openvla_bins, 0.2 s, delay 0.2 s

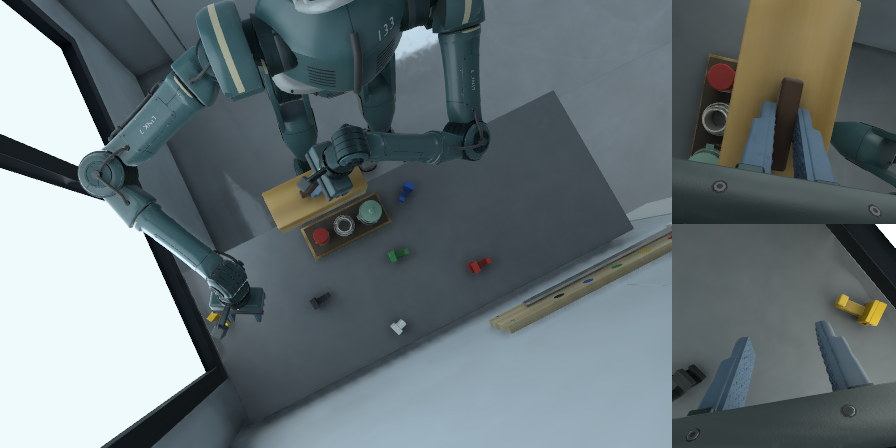R -215 219 1064, 0 53 85, -100 -2 1, 52. L -49 -81 1008, -36 30 88, -44 -89 12, 15. Base. Camera 1213, -1 -12 -99

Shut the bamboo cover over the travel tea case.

128 128 128 128 128 128 121 133 132 127 128 128 128 1 128 128 128
